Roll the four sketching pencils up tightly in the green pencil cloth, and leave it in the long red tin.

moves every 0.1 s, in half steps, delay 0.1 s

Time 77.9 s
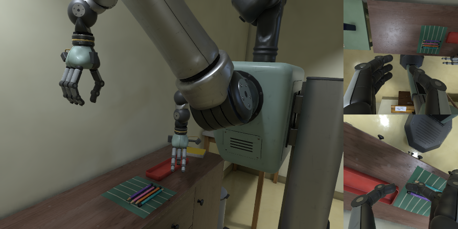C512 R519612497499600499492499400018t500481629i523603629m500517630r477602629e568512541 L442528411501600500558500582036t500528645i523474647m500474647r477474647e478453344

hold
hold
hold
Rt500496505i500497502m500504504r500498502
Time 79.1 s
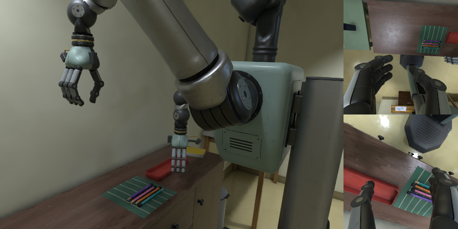C512 R518612497500600500492500400126t500428646i523575647m500572647r477575646e568512541 L442529411501600500558500582036t500528645i523474647m500474647r477474647e478453344

R500500500500508500500t500503499i500495500m500496500r500495500 L510522502500476500500
R500502500500518500500t500506500i500492500m500492500r500492500 L519550508500446500500
R500504498502524500500t500509500i500491500m500490500r500491500 L524566512500430500500
R500504498502526500500t500510500i500490500m500490500r500490500 L522566511502428500500e467532499
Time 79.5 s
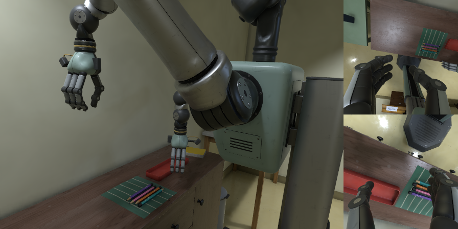C512 R518613497500600500483500401118t500431645i523567647m500567647r477567647e567512541 L444536412501600499534500594036t500528645i523474647m500474647r477474647e472458343

R502504498500526500500t500509500i500490500m500490500r500490500 L524566512502428500500
R502502498500524500500t500507500i500489500m500490500r500490500 L526566512502428500500
R500502498500524500500t500506500i500489500m500489500r500489500 L524566512500428500500
R498504498500522500500t500506500i500489500m500489500r500489500 L524566512500428500500
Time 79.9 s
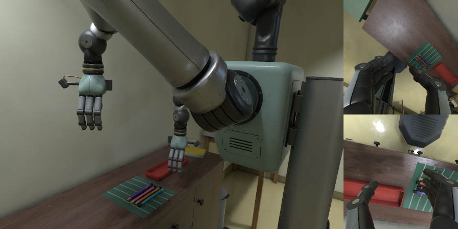C512 R518614496500600500465500406095t500441646i523554647m500554647r477555647e567514541 L449551415501600500481500598036t500528645i523474647m500474647r477474647e466466343

R499506496500520500500t500507500i500489500m500489500r500489500 L524568514500426500500e474530517
R500506492500518500500t500508499i500489500m500489500r500489500 L524566512502428500500e477526519
R498506489500516500500t500509499i500489500m500488500r500488500 L524564512502428500500
R497506487500514502500t500509500i500489500m500488500r500488500 L524566512500426500500
